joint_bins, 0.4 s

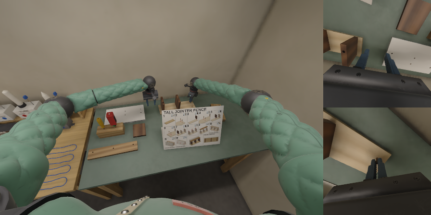R joints 70 21 -96 47 85 -67 -32, 989 -216 51, 0 1 -100, 87 -50 0, 6. L joints 62 34 -79 90 -113 85 -111, 816 133 161, 0 0 -100, -26 97 0, 45. Torso joints 901. Base. Camera 149 6 859, 67 4 -74, 7 -100 0

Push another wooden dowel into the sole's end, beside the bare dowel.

127 127 129 125 128 129 126 0 128 128 128 128 128 128 128 104 128 128 128 128
